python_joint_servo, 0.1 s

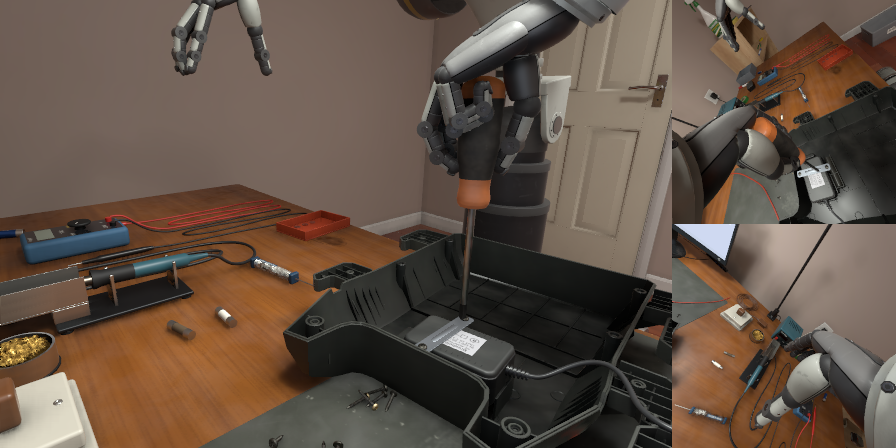R joints 107 34 -107 109 -125 69 -95, 594 -69 279, 0 0 -100, 100 0 0, 81, tips 13 -10 103, 18 89 104, 3 90 105, -11 90 102, -24 88 86. L joints 79 63 -83 97 108 -56 -44, 534 241 201, -10 0 -100, -35 93 3, 22, tips 14 -24 104, 19 -59 106, 5 -59 105, -9 -36 47, -18 -35 43. Torso joints 263. Camera 836 427 254, -61 -73 -30, -77 63 1
right.servo_j([1.874, 0.601, -1.862, 1.907, -2.178, 1.212, -1.659])
right.gripper.move(0.081)
right.move_thumb(0.013, -0.010, 0.103)
right.move_index(0.018, 0.089, 0.104)
right.move_middle(0.003, 0.090, 0.105)
right.move_ring(-0.011, 0.090, 0.102)
right.move_little(-0.024, 0.088, 0.086)
left.servo_j([1.382, 1.107, -1.453, 1.693, 1.887, -0.984, -0.772])
left.gripper.move(0.022)
left.move_thumb(0.014, -0.024, 0.104)
left.move_index(0.019, -0.059, 0.106)
left.move_middle(0.005, -0.059, 0.105)
left.move_ring(-0.009, -0.036, 0.047)
left.move_little(-0.018, -0.035, 0.043)
torso.move(0.263)

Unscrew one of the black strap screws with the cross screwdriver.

right.servo_j([1.871, 0.600, -1.863, 1.906, -2.179, 1.211, -1.658])
left.servo_j([1.399, 1.017, -1.449, 1.551, 2.011, -1.220, -1.176])
left.gripper.move(0.007)
left.move_thumb(0.014, -0.044, 0.097)
left.move_index(0.018, -0.047, 0.103)
left.move_middle(0.005, -0.050, 0.102)
left.move_ring(-0.009, -0.036, 0.046)
